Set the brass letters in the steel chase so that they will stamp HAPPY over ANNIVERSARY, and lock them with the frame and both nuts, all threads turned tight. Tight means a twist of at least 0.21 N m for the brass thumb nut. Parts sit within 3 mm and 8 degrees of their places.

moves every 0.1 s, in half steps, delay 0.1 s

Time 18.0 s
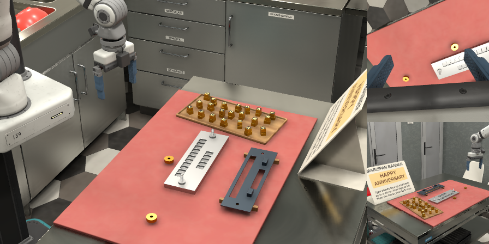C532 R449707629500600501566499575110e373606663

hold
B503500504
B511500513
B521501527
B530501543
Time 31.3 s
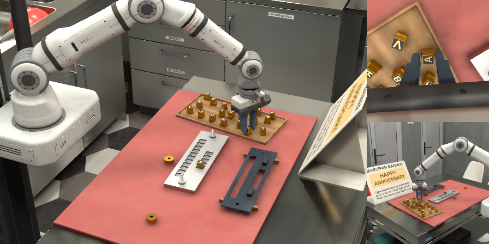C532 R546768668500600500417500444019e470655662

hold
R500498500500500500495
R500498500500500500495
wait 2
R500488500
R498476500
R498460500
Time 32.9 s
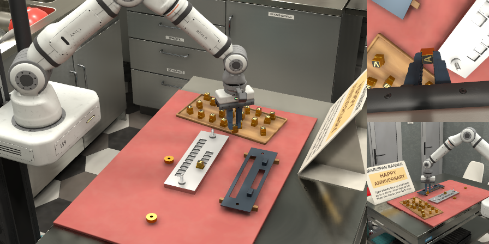C532 R531756652501600500402501479015e458638653

R413500401500566502500
R423506412500558502500
R438510430500546500500
R462520458498528500500
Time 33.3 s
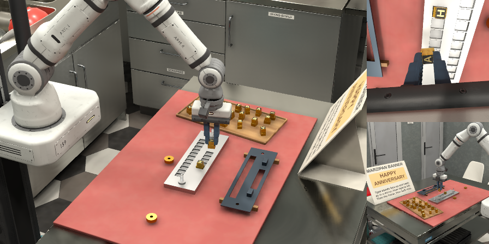C532 R513756631500600501403500526015e450630643

R483528481498512502500
R496528494500504502500
R500520498
R500510500
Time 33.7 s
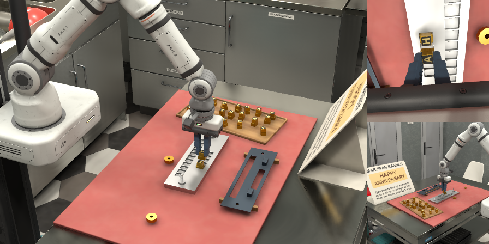C532 R508761626499600500408499538015e450631639

hold
hold
R500500500
hold
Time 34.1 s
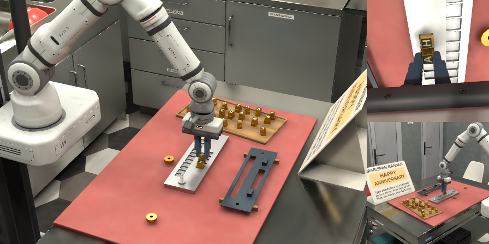C532 R508763626500600500408500538015e451632639

hold
R500502500
R498504498
R498510500
R500514500
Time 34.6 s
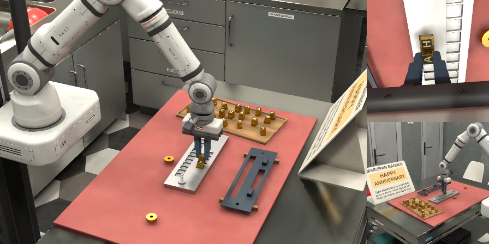C532 R508764625500600500408500538015e451632639

R500514500
R500510500
R500506500
hold
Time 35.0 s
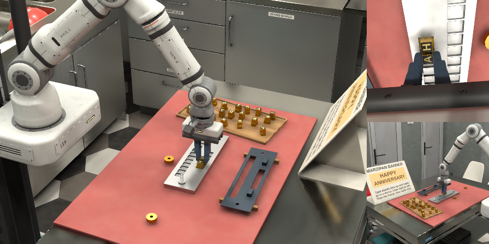C532 R508766625500600500408500538015e452634639

R500500500
hold
R498500500500500500510
R498500500500500500508
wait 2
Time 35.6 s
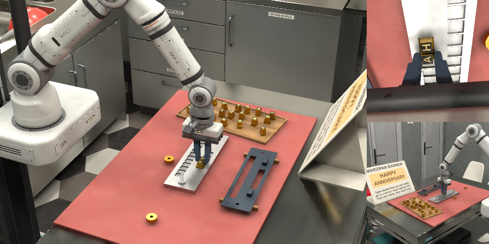C532 R508767625500600500408500538023e453634638

R500498500
R500492500
R500482502
R502472506
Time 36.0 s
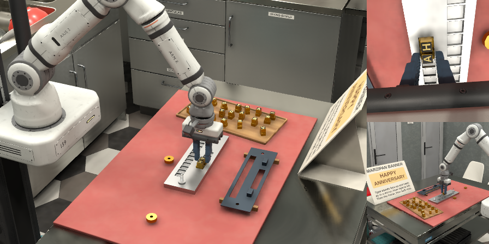C532 R508766625500600500408500538023e452634639

R503468518
R507474548500502500500
R510484581500504500500
R514492611500504500500
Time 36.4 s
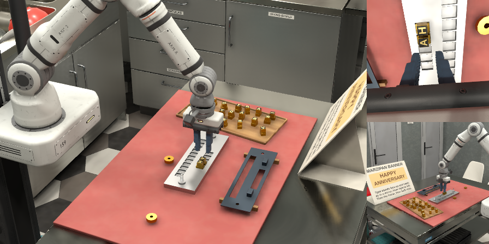C532 R509760632500600500408500539023e450631642

R515498627500506500500
R517500633500506500500
R516500635500506500500
R516500635502506498500
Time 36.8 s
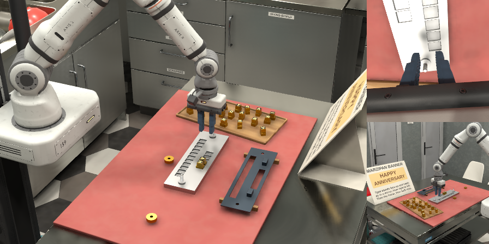C532 R513760662500600499410500543023e451631659

R516500635502506498500
R516500635502506500500
R516500635502506500500
R517500633502506500500
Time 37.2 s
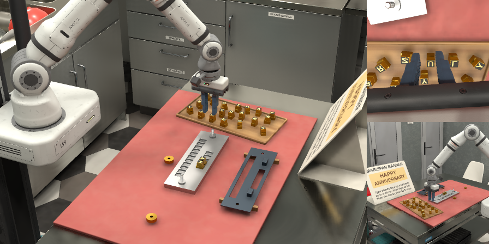C532 R516760687500600500412500547023e452633670

R517502629500506500500
R514506609500506500500
R510512581
R506512544
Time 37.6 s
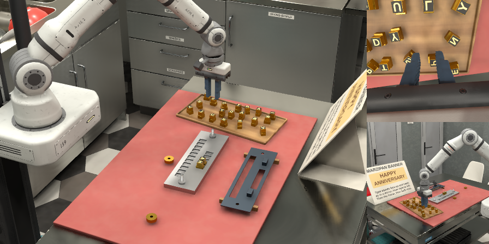C532 R519761711499600499414500551023e454640684

R503510518
R502506504
hold
hold
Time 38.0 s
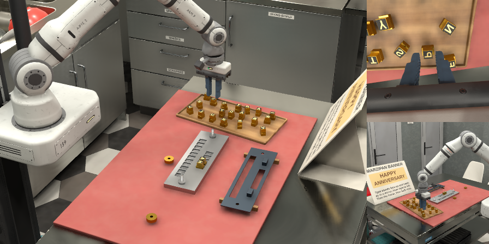C532 R520762715500600500414500551023e455643687

hold
R500506500
R498514500
R498522500
R498524500
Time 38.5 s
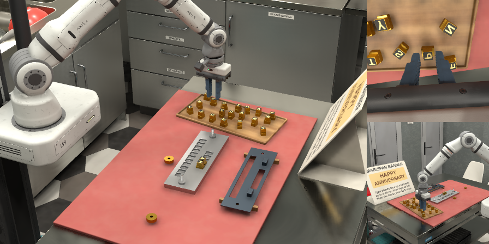C532 R520764715500600500414500551023e456643687

R500518500
R500510500
hold
hold
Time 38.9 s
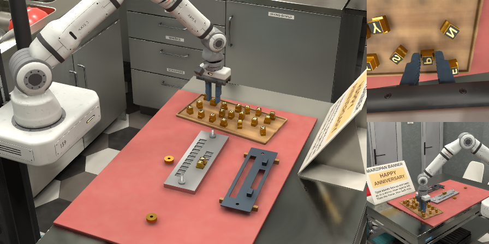C532 R519768715500600500414500551023e457645688

R500500500500500500489
hold
hold
hold
R500498500500500500495
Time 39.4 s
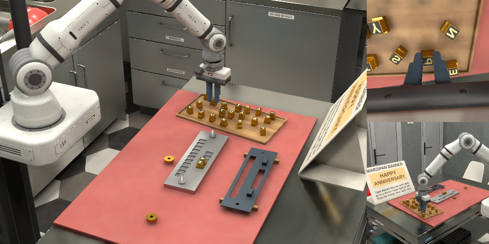C532 R520768715500600500414500551015e457645688

R500498500500500500495
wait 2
R500488500
R500474500
R500460498
R498452494500504500500
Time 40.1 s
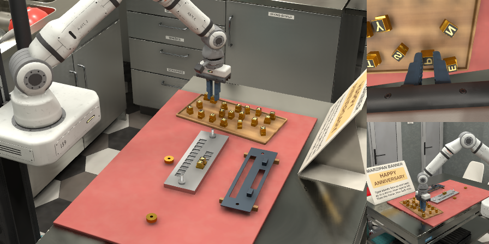C532 R520763715500600500414500551015e455643687

R495456480500522500500
R494464458500544500500
R492480427500572500500
R489494403502596500500
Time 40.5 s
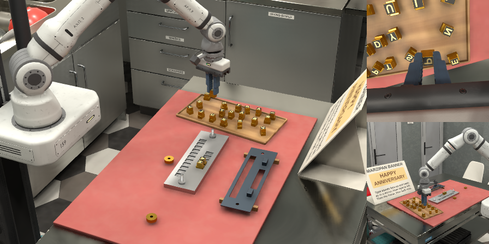C532 R519756709500600500427500568015e453638684

R488500389500608500500
R488500387500612500500
R488498387500614500500
R486498387500616500500
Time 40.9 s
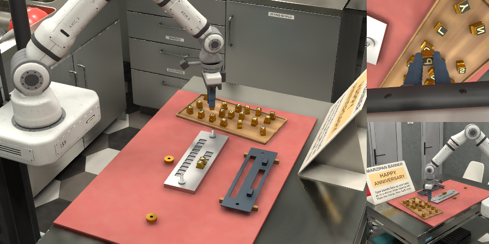C532 R516756687500600500496500600015e451633673

R486498385500616500500
R486500385498616500500
R488500387498614500500
R486500387500614500500
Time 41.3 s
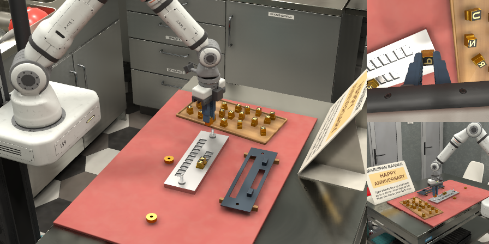C532 R514756663500600500572500569015e450630660

R486498387500614498500
R486500387498614500500
R490502399498602500500
R493508417500584500500
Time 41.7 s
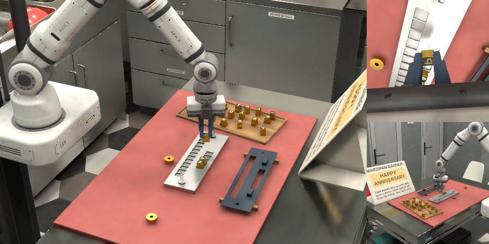C532 R511756637500600500599500486015e448629646

R495520450500552500500
R497528476498526500500
R498528494
R498522500
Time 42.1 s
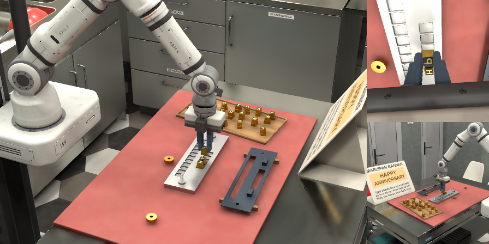C532 R510761630499600500592500462015e450631642

R498512500
R500504500
R500500500
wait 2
R500502500
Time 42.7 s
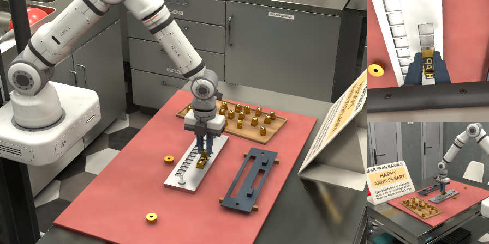C532 R510763630500600500592500462015e452632641

R500506502
R500510502
R500512500
R500512500
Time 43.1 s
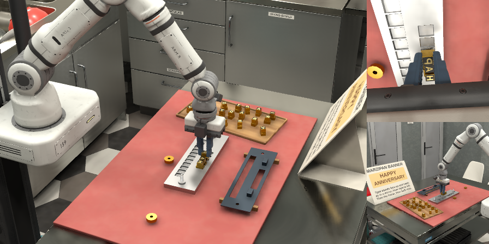C532 R510765630500600500592500462015e452633641

R500512500
hold
hold
hold
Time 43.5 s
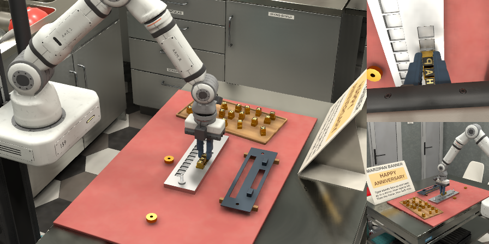C532 R510766630500600499592500462015e453634641

R500500500502500500510
R500500500502500500508
hold
hold
R500496500
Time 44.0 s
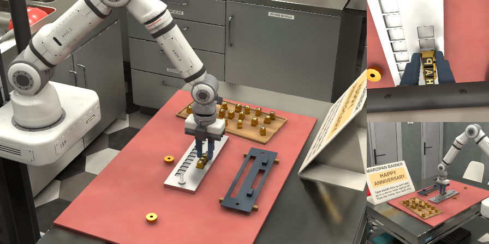C532 R510767630499600500592501462023e454634641

R500486500
R502476504500498498500
R505470512500492500500
R516472535498472500500
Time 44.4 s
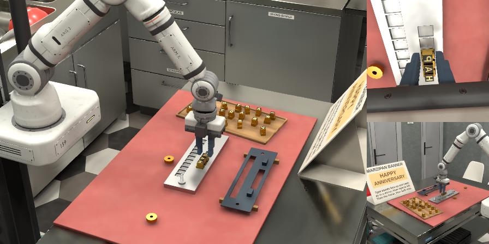C532 R510763630500600500593500463023e452633641

R534480566498446500500
R551490595500422500500
R560496614500406502500
R563498622500400500500
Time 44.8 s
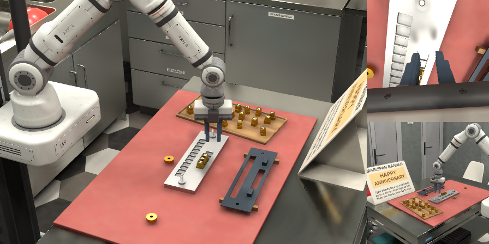C532 R518760645500600500600500505023e453633648

R565500624500398500500
R565500624500398500500
R565500624500398500500
R563500624500398500500
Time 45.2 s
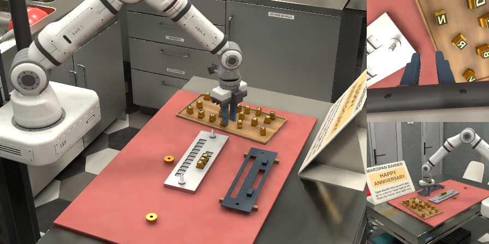C532 R532760671500600499570501572023e460640662

R563500624500398500500
R558502611500408500500
R547508591502426500500
R531512560502450500500
